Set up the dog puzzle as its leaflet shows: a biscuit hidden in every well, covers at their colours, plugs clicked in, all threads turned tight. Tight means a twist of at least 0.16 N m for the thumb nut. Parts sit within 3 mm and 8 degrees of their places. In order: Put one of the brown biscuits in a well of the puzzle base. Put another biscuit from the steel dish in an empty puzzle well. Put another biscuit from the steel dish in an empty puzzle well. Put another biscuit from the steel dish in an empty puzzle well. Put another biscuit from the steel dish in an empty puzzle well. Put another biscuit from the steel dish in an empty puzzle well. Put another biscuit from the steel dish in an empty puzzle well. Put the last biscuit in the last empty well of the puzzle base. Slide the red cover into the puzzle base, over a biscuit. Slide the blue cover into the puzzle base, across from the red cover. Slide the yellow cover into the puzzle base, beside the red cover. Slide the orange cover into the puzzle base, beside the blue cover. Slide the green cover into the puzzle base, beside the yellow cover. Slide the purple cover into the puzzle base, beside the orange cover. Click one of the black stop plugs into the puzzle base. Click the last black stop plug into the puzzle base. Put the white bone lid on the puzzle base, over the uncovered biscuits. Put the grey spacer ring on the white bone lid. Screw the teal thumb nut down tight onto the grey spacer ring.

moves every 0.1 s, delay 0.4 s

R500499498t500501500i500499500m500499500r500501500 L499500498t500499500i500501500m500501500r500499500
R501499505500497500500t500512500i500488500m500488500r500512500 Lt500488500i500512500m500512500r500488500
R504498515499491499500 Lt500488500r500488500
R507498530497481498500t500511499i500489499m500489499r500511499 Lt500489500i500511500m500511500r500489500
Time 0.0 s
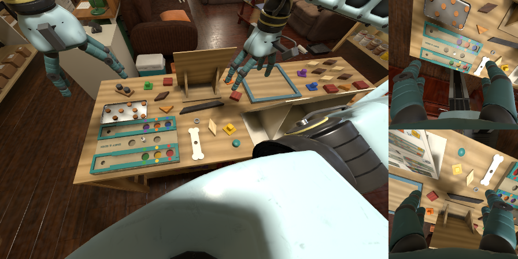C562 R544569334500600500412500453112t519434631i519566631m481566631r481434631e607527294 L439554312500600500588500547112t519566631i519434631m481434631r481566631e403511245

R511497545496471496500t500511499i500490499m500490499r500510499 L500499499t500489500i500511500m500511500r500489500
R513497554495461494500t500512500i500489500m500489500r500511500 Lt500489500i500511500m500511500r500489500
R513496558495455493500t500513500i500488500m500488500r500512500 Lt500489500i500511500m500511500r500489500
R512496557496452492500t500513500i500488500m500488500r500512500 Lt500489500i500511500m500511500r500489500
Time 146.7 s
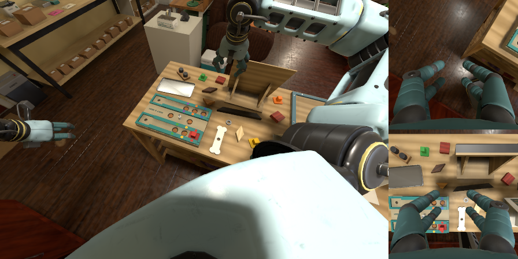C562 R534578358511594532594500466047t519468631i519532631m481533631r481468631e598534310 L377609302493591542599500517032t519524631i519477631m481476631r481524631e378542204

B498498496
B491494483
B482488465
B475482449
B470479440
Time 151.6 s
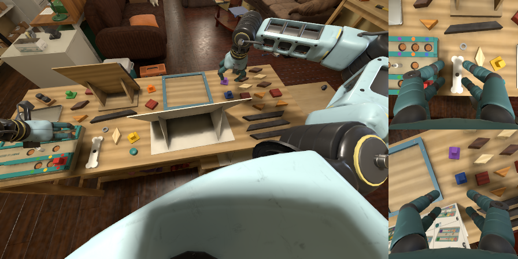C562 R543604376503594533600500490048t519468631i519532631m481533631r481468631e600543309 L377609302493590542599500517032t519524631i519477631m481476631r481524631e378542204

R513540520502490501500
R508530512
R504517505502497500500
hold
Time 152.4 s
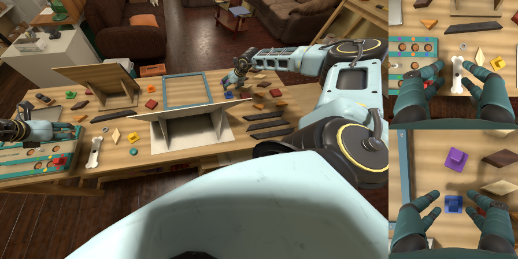C562 R553634393494594533598500519048t519468631i519532631m481533631r481468631e592548316 L377609302493591542599500517032t519524631i519477631m481476631r481524631e378542203

hold
hold
hold
hold
R500498498
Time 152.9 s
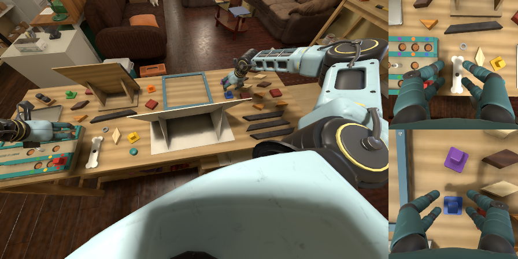C562 R553635393494594534598500519048t519468631i519532631m481533631r481468631e592548316 L377609302493591542599500517032t519524631i519477631m481476631r481524631e378542204

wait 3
R500509498500502500500t500506500i500494500m500494500r500506500
R500518497500504500500t500512500i500488500m500488500r500512500
R500520497500504500500t500512500i500488500m500488500r500512500
R500516498t500512500i500488500m500488500r500512500
R500509499t500510500i500488500m500488500r500512500
Rt500505500i500495500m500495500r500505500
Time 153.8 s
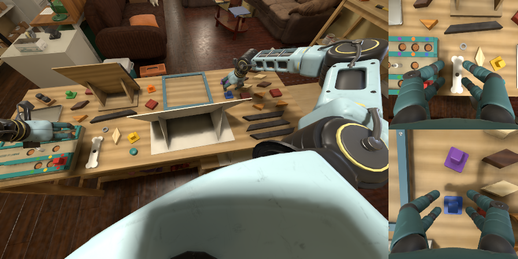C562 R553636393494594534598500518042t519471631i519529631m481530631r481470631e591549317 L377609302493591542599500517032t519524631i519477631m481476631r481524631e378542204

Rt500504500i500495500m500501500r500499500
Rt500502499i500496498m500494498r500506498
R500501499t500505498i500492497m500488496r500512496
Rt500506497i500489495m500484495r500515495
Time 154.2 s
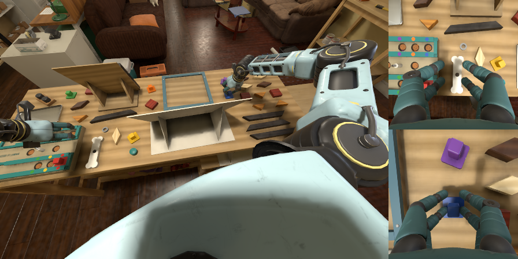C562 R553641393495594534599500515012t519486631i519515631m481519632r481482632e590550317 L377609302493591542599500517032t519524631i519477631m481476631r481524631e378542204

Ri500492496
R500498498m500485495r500514495
R498490498500499500500t500499500i500501500m500490496r500510496
R494479496500498500500t500497501i500505502m500494498r500506498
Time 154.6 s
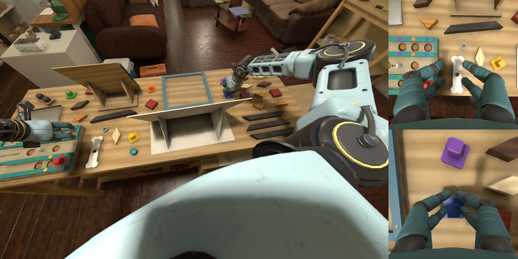C562 R553641393495594534599500515002t519491630i519509629m481518631r481483631e590550318 L377609302493591542599500517032t519524631i519477631m481476631r481524631e378542204

R481467489500495500500t500497501
R466461480500491500500t500501500i500499500m500489497r500510497
R452459472500487500500t500504498i500493497m500485494r500515494
R443459468500485500500
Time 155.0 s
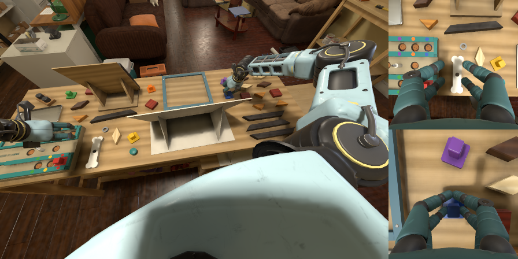C562 R552640392495594534599500516000t519492629i519506628m481518631r481483631e591549317 L377609302493591542599500517032t519524631i519477631m481476631r481524631e378542203

R438461465500483500500
R436462464499481500500t500499500i500501500m500490496r500510496
R436463464499480500500t500497502i500505502m500494499r500506499
R436463463499479500500
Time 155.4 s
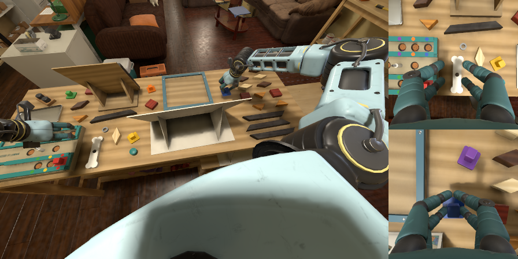C562 R541628386491594533597500526000t519492629i519506628m481518631r481483631e593546315 L377608302493591542599500517032t519524631i519477631m481476631r481524631e378542204

R436463463500479501500t500501500i500499500m500489497r500510497e476483514
R436463462500479501500t500505498i500493497m500485494r500515494e472482515
R436463462499479501500
R436463462499479500500
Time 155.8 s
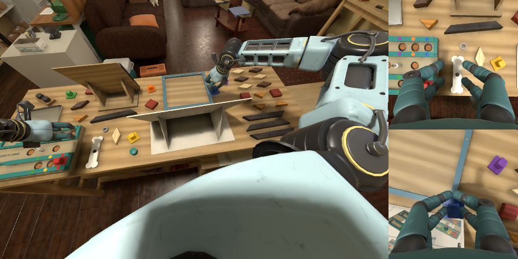C562 R520615375485594531589499546001t519490630i519508629m481518631r481482631e590543318 L377609302493591542599500517032t519524631i519477631m481476631r481524631e378542204

R437463463499481500500t500499500i500501500m500490496r500510496
R439465464500482500500t500496501i500505502m500494498r500506498
R445468467500485501500t500497501e458483510
R452471471500488501500t500501500i500499500m500490497r500511497e463482506
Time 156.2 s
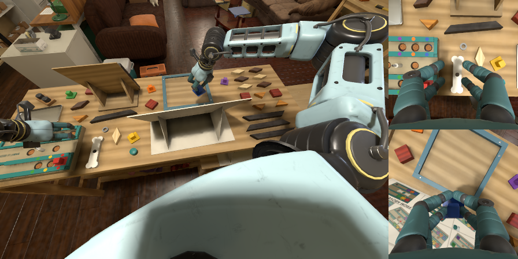C562 R498603363478594526576500565000t519493629i519506628m481518631r481483631e580537322 L377609302493591542599500517032t519524631i519477631m481476631r481524631e378542204

R463477477499491501500t500505498i500493497m500485495r500515495e469487504
R474483483
R485490489500497501500
Rt500499500i500501500m500490496r500510496
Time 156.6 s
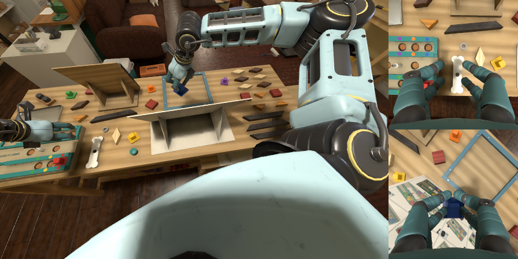C562 R478592351474594521561499579003t519490630i519509629m481518631r481482631e567531326 L377609302493591542599500517032t519524631i519477631m481476631r481524631e378542204

Rt500496501i500505501m500494498r500506498
hold
Rt500501500i500499500m500489497r500511496
Rt500505499i500493498m500485495r500515495
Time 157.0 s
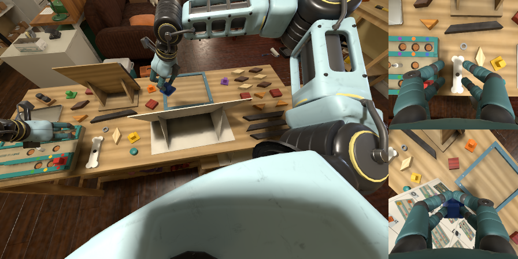C562 R470587346472594519556500583000t519493629i519506628m481518631r481483631e561528327 L377609302493591542599500517032t519524631i519477631m481476631r481524631e379542204

hold
hold
R502500500t500499500i500501500m500490496r500510496
Rt500496501i500505501m500494498r500506498
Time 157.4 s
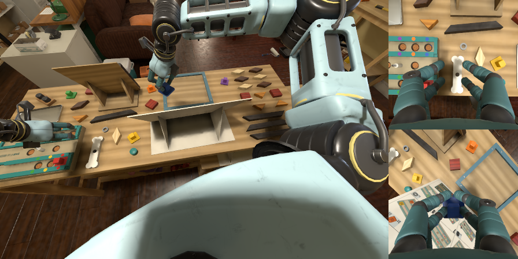C562 R469586346472594519556500583000t519492629i519507628m481518631r481483631e561528326 L377609302493591542599500517032t519524631i519477631m481476631r481524631e378542204

Rt500497501
Rt500501500i500499500m500489497r500511497
Rt500505498i500493497m500485495r500515494
hold
hold
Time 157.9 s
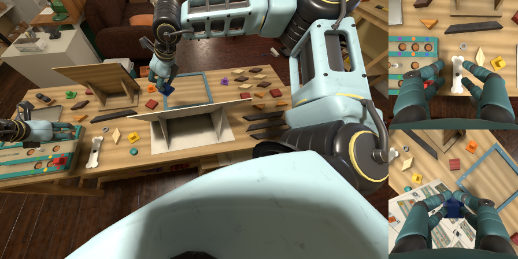C562 R469587346471594519556500583004t519490630i519509629m481518631r481482631e561529326 L377609302493591542599500517032t519524631i519477631m481476631r481524631e378542204

Rt500499500i500501500m500490496r500510496
Rt500496501i500505502m500494498r500505498 B500501500
Rr500506498 B501503499
Rt500501500i500499500m500489497r500511497 B501505499
Rt500505499i500493498m500485495r500515495 B501506499
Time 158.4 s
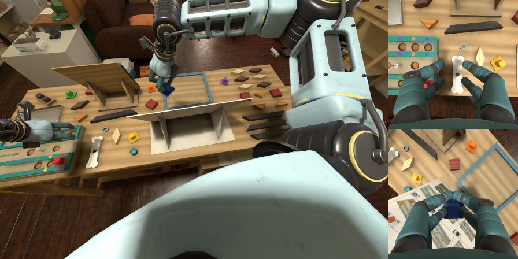C562 R469587346471594519556500583000t519492629i519506628m481518631r481483631e561529326 L377609302493591542599500517032t519524631i519477631m481476631r481524631e378542204

Rt500505498i500493497 B501507499
R501499499 B502508498
Rt500499500i500501500m500490496r500510496 B502509498
Rt500496502i500505502m500494498r500506498 B502510498
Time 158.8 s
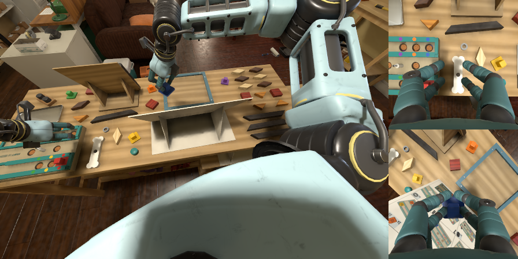C562 R469587346471594519556500583000t519492629i519507628m481518631r481483631e561529326 L377609302493591542599500517032t519524631i519477631m481476631r481524631e378542203

B502510498
Rt500501500i500499500m500490497r500511497 B502510498
Rt500505498i500493497m500485495r500515495 B502510498
B502510498
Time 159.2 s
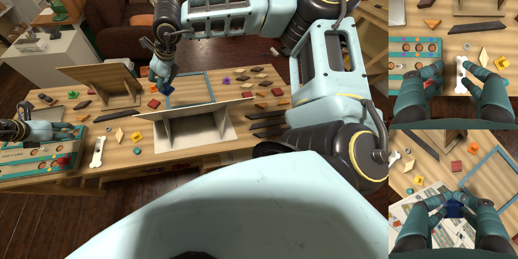C562 R469587346471594519556500583000t519491629i519507628m481518631r481482631e561529326 L377609302493591542599500517032t519524631i519477631m481476631r481524631e378542203

B502509498
Rt500499500i500501500m500490496r500510496 B502508498
Rt500497501i500505502m500494498r500506498 B502507498
Rt500497501 B501506499
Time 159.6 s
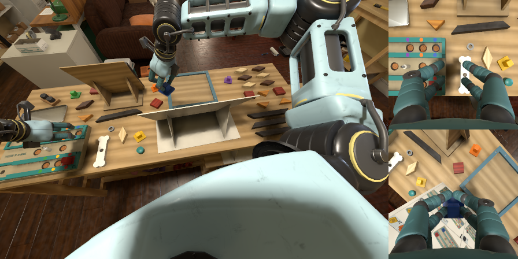C562 R469587346472594519556500583000t519492629i519506628m481518631r481483631e562529327 L377609302493591542599500517032t519524631i519477631m481476631r481524631e378542204

Rt500501500i500499500m500489497r500511497 B501505499
Rt500504498i500493497m500485495r500515495 B501504499
hold
hold
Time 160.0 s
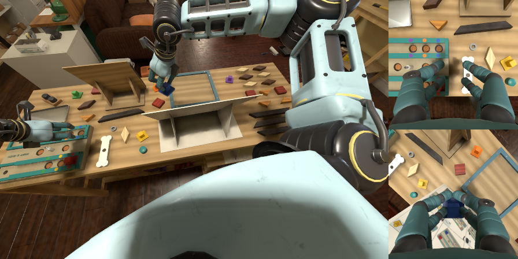C562 R469587346472594519556500583002t519490630i519509629m481518631r481482631e562529326 L377609302493591542599500517032t519524631i519477631m481476631r481524631e379542203

Rt500500501i500499500m500489496r500511496 B500501500
Rt500497502i500505502m500494498r500506498 B500503499
Rt500497501 B501504499
Rt500500499i500500499m500490497r500510497 B501506499
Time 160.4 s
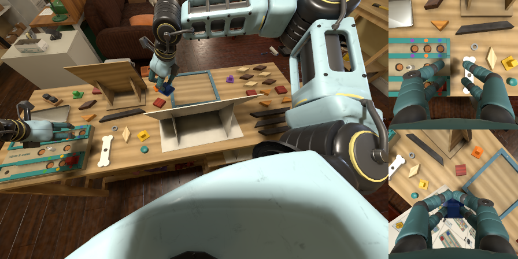C562 R470587346472594519556500583000t519492628i519506628m481518631r481483631e562529327 L377609302493590542599500517032t519524631i519477631m481476631r481524631e379542204

Rt500504498i500494497m500485495r500515495 B501507499
Ri500493497r500515494 B502508498
Rt500503499 B502509498
Rt500501500i500499500m500489496r500511496 B502510498
